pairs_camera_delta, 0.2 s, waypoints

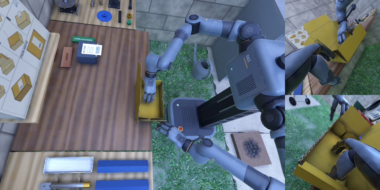R 38 -7 950, -18 39 91, 0 92 -39, 80, tips 17 -1 123, 28 95 124, 6 96 124, -17 95 121. L 120 192 851, -54 1 84, 58 73 36, 61, tips 17 -8 124, 27 -84 125, 6 -87 125, -16 -87 121. Base. Camera 1636, 16 -38 -91

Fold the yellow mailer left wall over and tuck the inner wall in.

R: position x=-2 y=+4 z=+12 rotation rx=-0.3 ry=+0.5 rz=-0.3 grip=-15 thumb thumb_x=-1 thumb_y=+5 thumb_z=+1 index index_x=+0 index_y=+0 index_z=+0 middle middle_x=+0 middle_y=+0 middle_z=+1 ring ring_x=+0 ring_y=+0 ring_z=+0 | L: position x=-10 y=+0 z=-20 rotation rx=-2.3 ry=+5.0 rz=+7.4 grip=-27 thumb thumb_x=+1 thumb_y=-12 thumb_z=-1 index index_x=-1 index_y=+5 index_z=+0 middle middle_x=+0 middle_y=+5 middle_z=-1 ring ring_x=+0 ring_y=+0 ring_z=+0 | base forward=+0 left=+0 turn_left=+0.0
